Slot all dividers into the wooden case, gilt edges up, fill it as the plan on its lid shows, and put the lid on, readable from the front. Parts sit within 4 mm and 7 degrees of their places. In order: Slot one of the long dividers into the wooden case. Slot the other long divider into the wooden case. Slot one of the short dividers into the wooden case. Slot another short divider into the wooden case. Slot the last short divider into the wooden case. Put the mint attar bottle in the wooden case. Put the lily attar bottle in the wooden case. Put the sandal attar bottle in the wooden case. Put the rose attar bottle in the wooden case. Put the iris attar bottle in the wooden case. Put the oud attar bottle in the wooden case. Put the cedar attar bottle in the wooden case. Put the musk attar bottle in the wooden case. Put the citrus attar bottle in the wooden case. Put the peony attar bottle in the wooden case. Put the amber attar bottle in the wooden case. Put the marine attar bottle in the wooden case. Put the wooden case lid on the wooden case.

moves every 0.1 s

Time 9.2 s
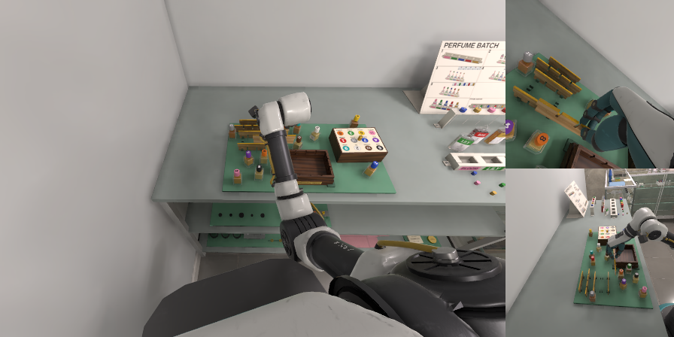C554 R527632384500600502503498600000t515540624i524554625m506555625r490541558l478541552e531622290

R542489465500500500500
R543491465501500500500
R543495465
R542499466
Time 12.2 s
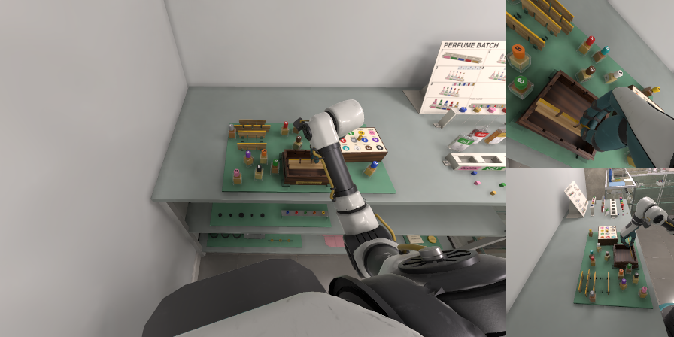C554 R556638362503596472505528596000t515540624i524554625m506555625r490542558l478541552e566623284

R499499501492501499500i499497499m500496498r500501499
hold
R499498499499500500500
hold
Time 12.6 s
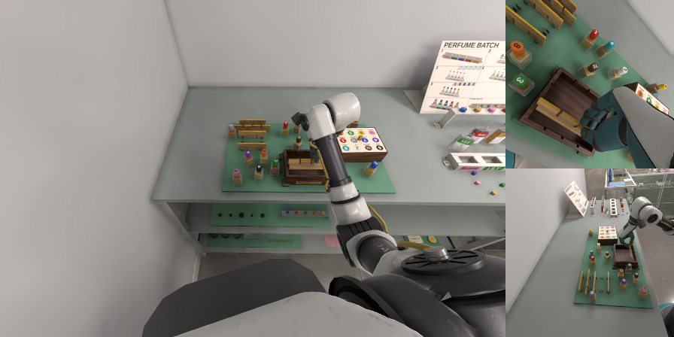C554 R556639363503593465506535593000t515540624i524555625m507555625r490542557l478541552e563622287

hold
R499498500500499501500
R500498500499498502500
R500500500
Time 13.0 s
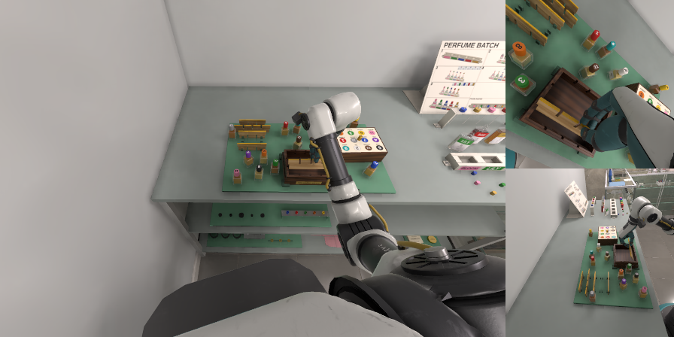C554 R555638363502593464505536593000t515540624i524555625m507555625r490542557l478541552e564621288

R500501500
R499503499
R499502499
R500501499
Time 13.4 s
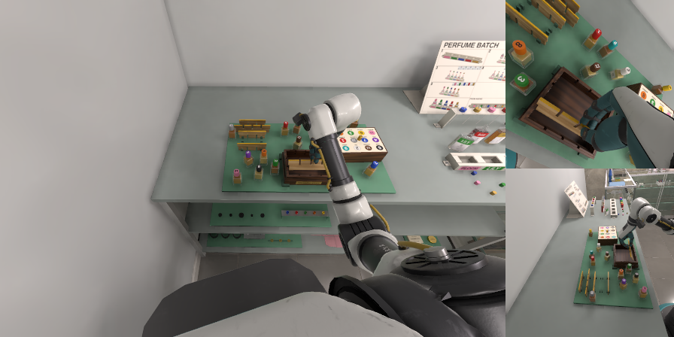C554 R556640363502593463504537593000t515540624i524555625m507555625r490542557l478541552e564621288

R501500499
R500499499
R498499499
R496498499
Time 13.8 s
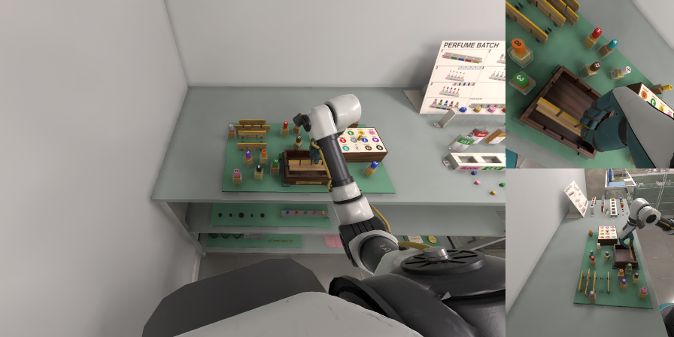C554 R556640363502593463504536593000t515540624i524555625m507555625r490542557l478541552e564621287

R496499499
R498500499
R500501499
R501500499
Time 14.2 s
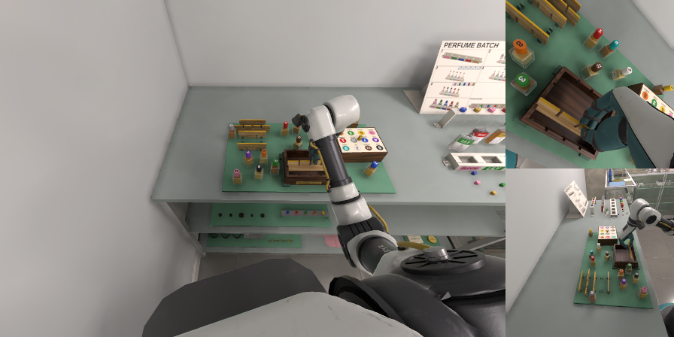C554 R555641363502593463504536593000t515540624i524555625m507555625r490542557l478541552e564622287

hold
hold
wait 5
R500501500497500503500
R500505500494499504500
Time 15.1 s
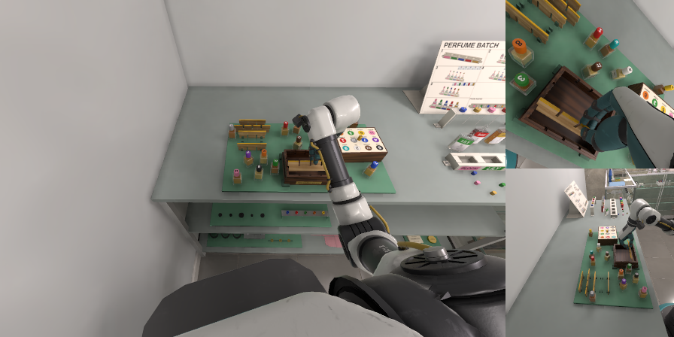C554 R555641363501593462503538593000t515540624i524555625m507555625r490542557l478541552e565621287

R501507500495500503500
R499507500
R499505499
R499504499
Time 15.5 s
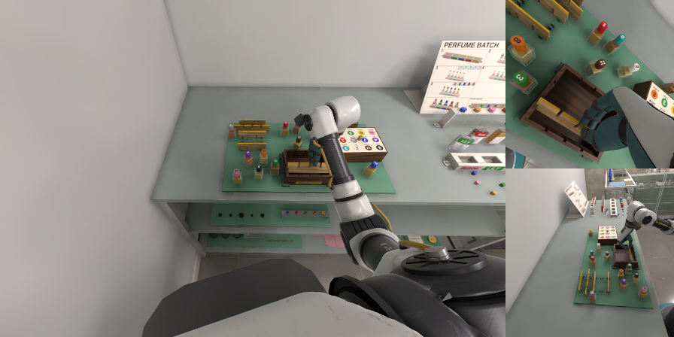C554 R556644363498591458502542591000t515540624i524555625m507555625r490542557l478541552e565621288

R499502500
R499501502
R500499500
R501498497
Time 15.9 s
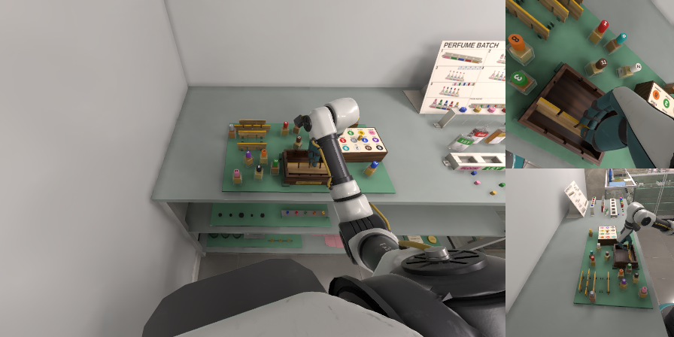C554 R556646364498591458502542591000t515540624i524555625m507555625r490542557l478541552e565621288

R500498495
R498499495
R497499497
R497499501
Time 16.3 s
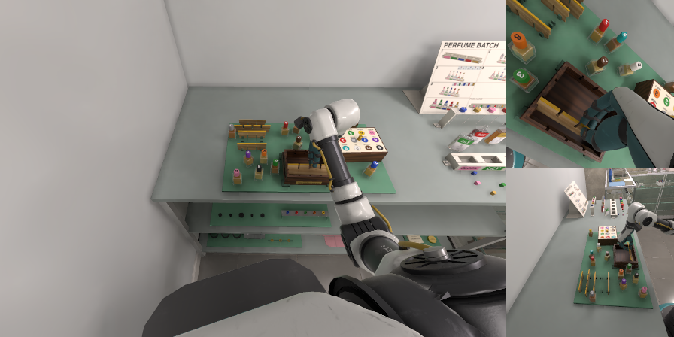C554 R556646363499591458502542591000t515540624i524555625m507555625r490542557l478541552e565621287

R498499503
R500499503
R500500500
R500500498
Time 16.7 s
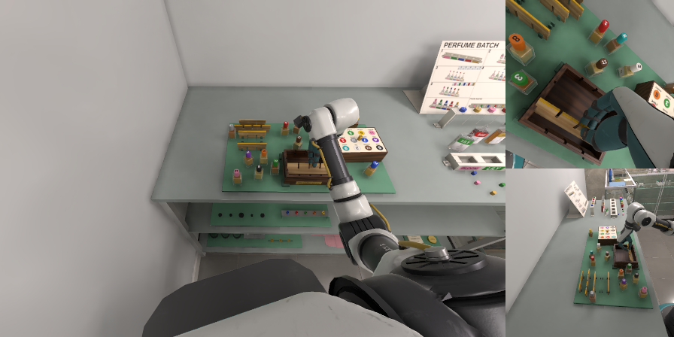C554 R556646364499591458502542591000t515540624i524555625m507555625r490542557l478541552e565621288

hold
R500500498
hold
hold
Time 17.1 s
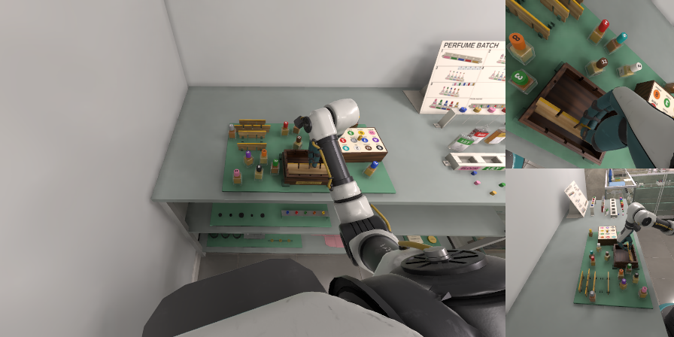C554 R556646363498591458502542591000t515540624i524555625m507555625r490542557l478541552e565621288

R499495498
R499491498
hold
hold
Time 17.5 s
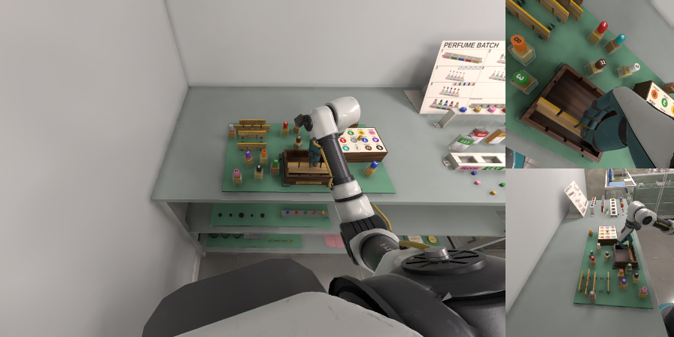C554 R556644363498591458502542591000t515540624i524555625m507555625r490542557l478541552e565621288

R499498499
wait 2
R499499499500499500500
R499500500
R499501500
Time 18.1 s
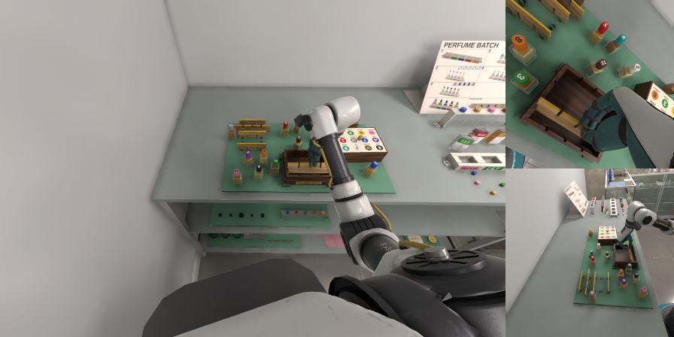C554 R556644363499591458501542591000t515540624i524555625m507555625r490542557l478541552e565621288

R499502500
R500501501
R500500502
R500499500
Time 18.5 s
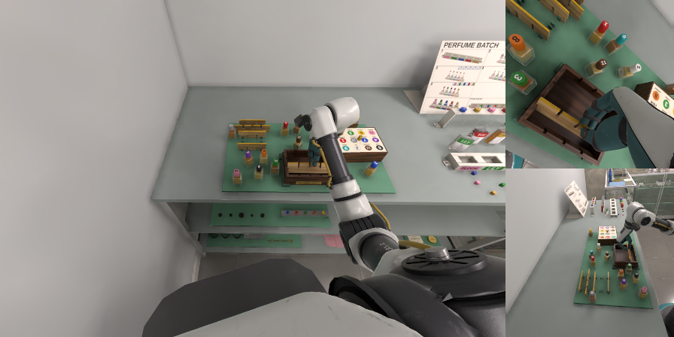C554 R556645364499591458502542591000t515540624i524555625m507555625r490542557l478541552e565621289

R500499497
R500499494
R498498494
R497498497
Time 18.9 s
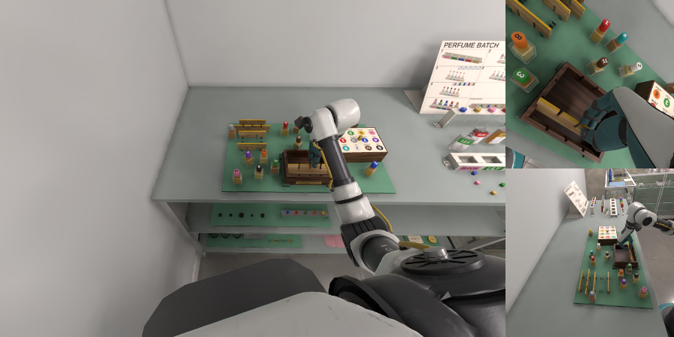C554 R556646363499591458502542591000t516540624i524555625m507555625r490542557l478541552e566621287

R497499501
R499499504
R500499504
R500500501
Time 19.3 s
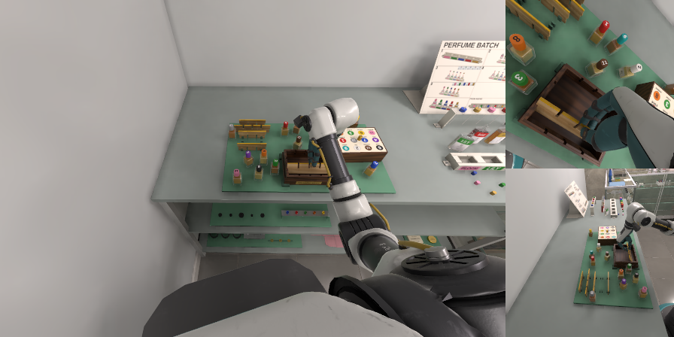C554 R555646364499591458502542591000t515540624i524555625m507555625r490542557l478541552e564621288

R500500497
hold
hold
R499500498
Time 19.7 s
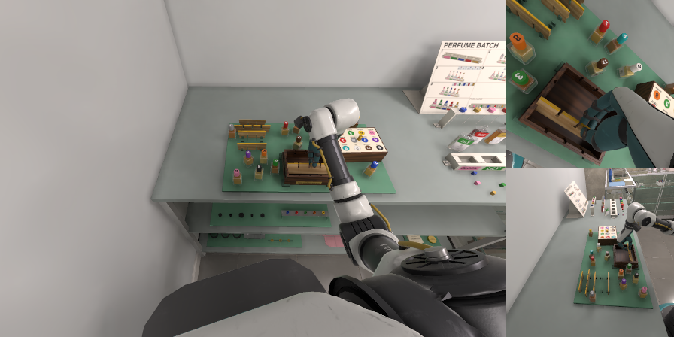C554 R556646364499591458502542591000t515540624i524555625m507555625r490542557l478541552e565621288

hold
hold
R499495499
R499491499
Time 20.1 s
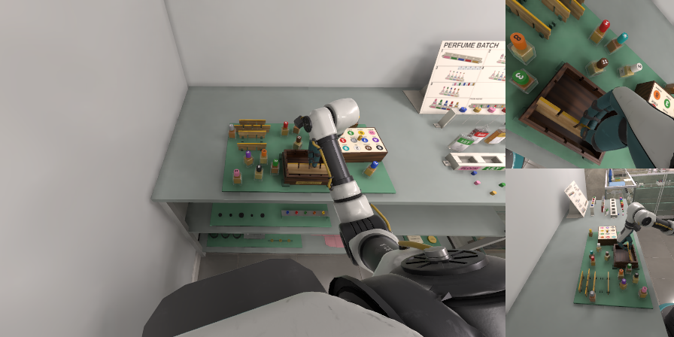C554 R556645363499591458502542591000t515540624i524555625m507555625r490542557l478541552e565621288

R499491499
hold
hold
hold
R500500499500500501500
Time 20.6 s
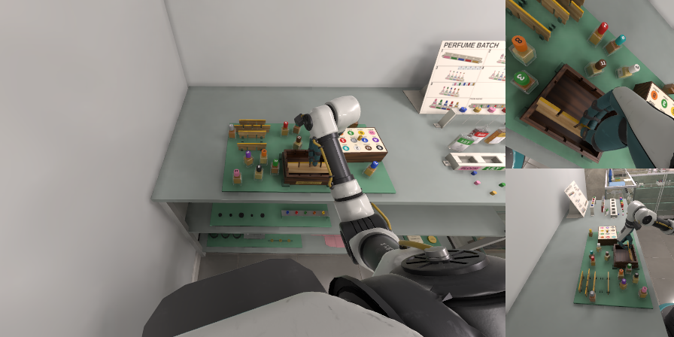C554 R555644363499591458502542591000t515540624i524555625m507555625r490542557l478541552e565621289

R500501499500500502500
R500502498
R499502499
R499501501
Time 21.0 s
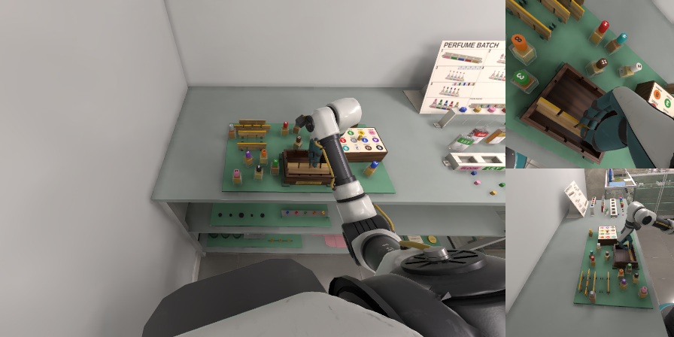C554 R556645363497591458501542591000t515540624i524555625m507555625r490542557l478541552e566621288

R499500502
R500499500
R501499497
R500499495
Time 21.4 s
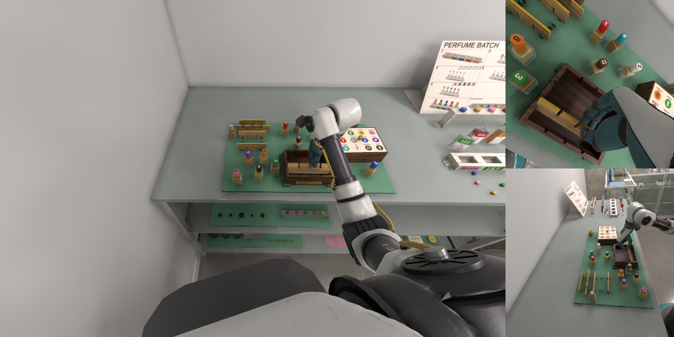C554 R556646363497591458501542591000t516540624i524555625m507555625r490542557l478541552e566621288

R499499495
R497499497
R497499501
R498499503
